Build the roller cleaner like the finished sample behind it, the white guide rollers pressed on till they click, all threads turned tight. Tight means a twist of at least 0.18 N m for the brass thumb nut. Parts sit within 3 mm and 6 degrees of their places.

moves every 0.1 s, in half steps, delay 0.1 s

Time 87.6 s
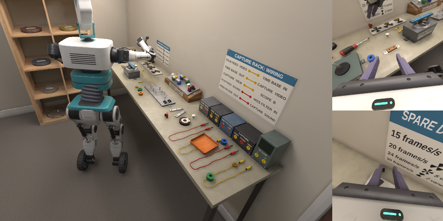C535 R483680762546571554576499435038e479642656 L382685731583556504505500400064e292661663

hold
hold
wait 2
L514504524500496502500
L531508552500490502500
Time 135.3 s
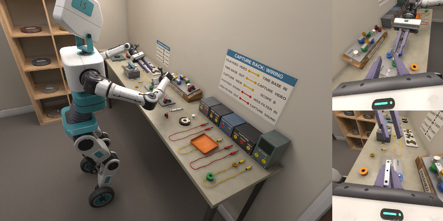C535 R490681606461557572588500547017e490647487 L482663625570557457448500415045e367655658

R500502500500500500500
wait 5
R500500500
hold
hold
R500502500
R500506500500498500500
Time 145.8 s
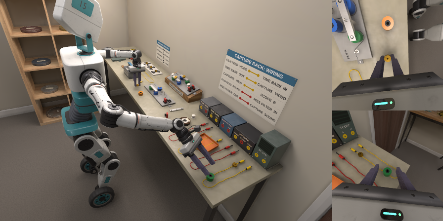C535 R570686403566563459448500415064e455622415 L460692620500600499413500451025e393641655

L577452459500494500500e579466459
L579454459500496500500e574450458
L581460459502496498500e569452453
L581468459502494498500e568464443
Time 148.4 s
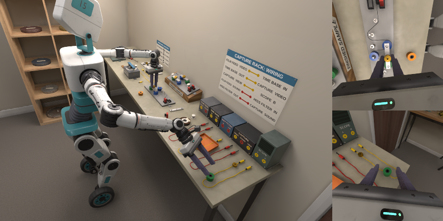C535 R570686403566563459448500415064e455622415 L491687604499600500417499445025e422631631

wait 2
L500502500500544500500
L500502500500586500500
L500502500500604500500
L500502500500606500500e499490504
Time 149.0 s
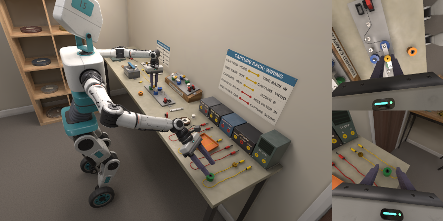C535 R570686403566563459448500415064e455622415 L491687604500600500400500493025e422631631

L500502500500604500500
L500502500500604500500
L500502500498604502500
L498502500498604502500
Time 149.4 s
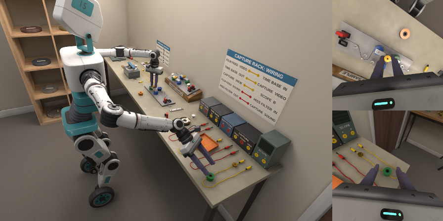C535 R570686403566563459448500415064e455622415 L491687604499600500424500565025e422629631

L498502500500604500500e499490504
L498502500500604500500
L498502500500604500500
L498502500500604500500
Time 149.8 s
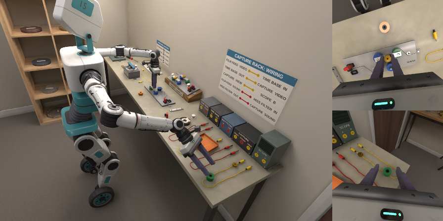C535 R570686403566563459448500415064e455622415 L491687604500600500491500600025e422628632

L498502500500604502500
L498502500500604502500
L498502500500604502500e500492500
L498502502500604502500
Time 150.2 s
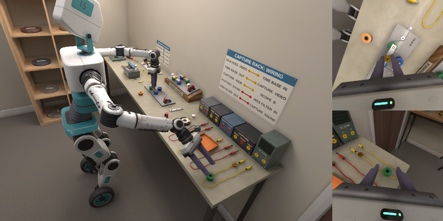C535 R570686403566563459448500415064e455622415 L491687604500600500564500577025e422627632

L498502502500604502500
L498502502500604502500
L498502502500604502500
L498502502500604502500e500494500
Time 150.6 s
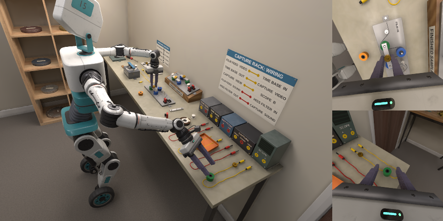C535 R570686403566563459448500415064e455622415 L491687604500600500600500510025e422627632

L498502502500604502500
L500500502500604502500
L500500502500604502500
L500500502500604502500e502492498
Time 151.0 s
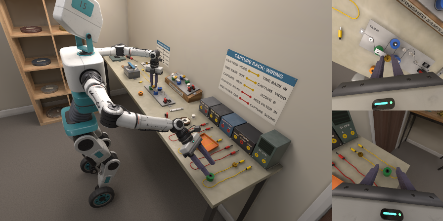C535 R570686403566563459448500415064e455622415 L491687604500600500578500437025e422626632

L500500502500604500500
L500500502500604500500
L500500502500604500500
L500500502500598500500e502492500
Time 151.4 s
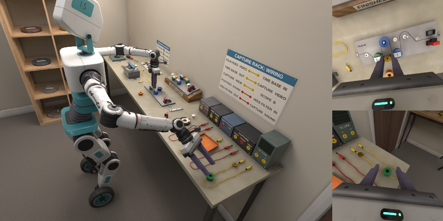C535 R570686403566563459448500415064e455622415 L491687604500600500511500401025e422626632

L500500502500562500500
L500500500500522500500
hold
hold
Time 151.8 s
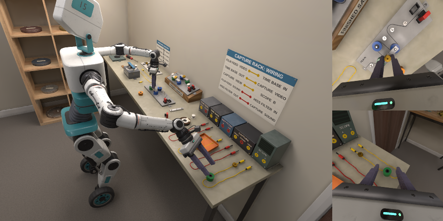C535 R570686403566563459448500415064e455623415 L491687604500600500483500401025e422625632

L500500500500500500510
L500500500500500500509
hold
hold
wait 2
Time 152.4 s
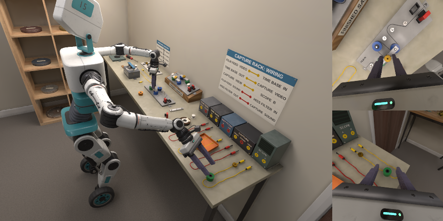C535 R570686403566563459448500415064e455623415 L491687604500600500483500401034e422625632

L500500500500476500500
L500500500500432500500
L500502500500402500500
L500502500500392500500
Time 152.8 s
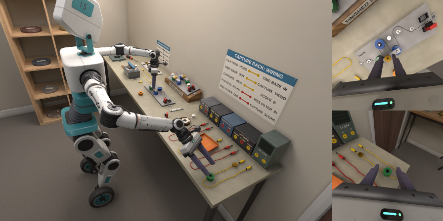C535 R570686403566563459448500415064e455623415 L491687604500600500526500403034e422626632

L500500500502392500500e502500498
L500498500502392500500
L500500500500392500500
L500502500500390500500e504500497
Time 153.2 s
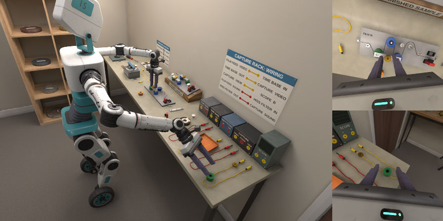C535 R570686403566563459448500415064e455622415 L491687604500600500588500452034e422626632

L500500500500390500500
L500498500500392500500
L500500500500392500500
L500500500500392500500e504502497
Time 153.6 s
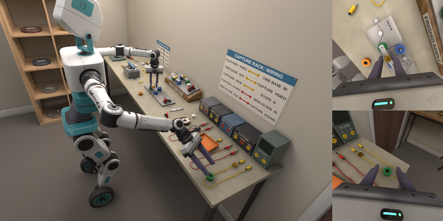C535 R570686403566563459448500415064e455622415 L491687604500600500595500532034e422627632

L500500500500392500500
L500500500502390500500
L500502500500390500500e504502497
L500500500500392500500
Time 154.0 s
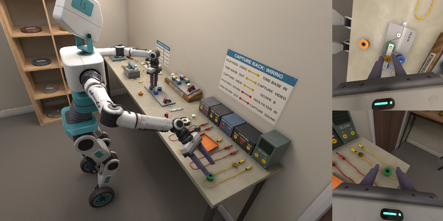C535 R570686403566563459448500415064e455622415 L491687604500600500533500595034e422628632

L500500500500392500500
L500500498500392500500e500500500
L500500500500392500500
L500498500500390500500
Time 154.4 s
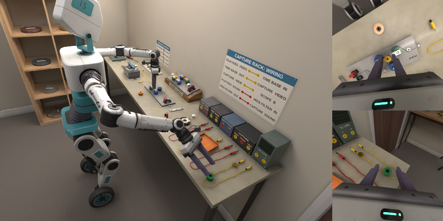C535 R570686403566563459448500415064e455622415 L491687604499600500454500589034e422628632

L500500500500390500500
L500502500500392500500
L500500500500392500500e500502500
L500500500500392500500
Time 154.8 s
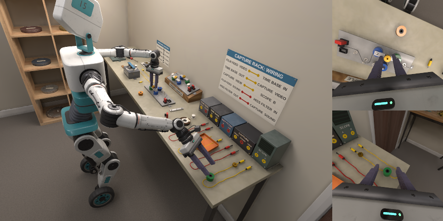C535 R570686403566563459448500415064e455622415 L491687604499600500407499537034e422630631

L500498500502390500500
L500500500500390500500
L500500500500392500500e500502500
L498502502500392500500
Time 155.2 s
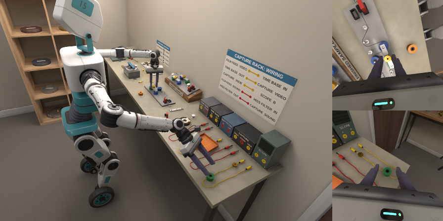C535 R570686403566563459448500415064e455622415 L491687604499600500414499448034e422631631

L500500500502416500500
L500500500500458500500
hold
hold
